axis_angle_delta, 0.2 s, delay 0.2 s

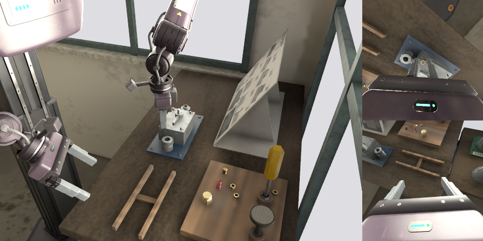R 328 -111 937, 52 44 -73, 64 -77 0, 98. L 307 204 897, 0 0 -100, -69 72 0, 20. Base. Camera 788 -380 1463, -46 66 -60, 82 58 0

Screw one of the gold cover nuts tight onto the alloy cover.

right position: 0.0 0.0 0.0
left position: 0.0 0.1 0.0; rotation: 0.00 0.01 1.00 13.5
base: 0.0 0.0 0.0
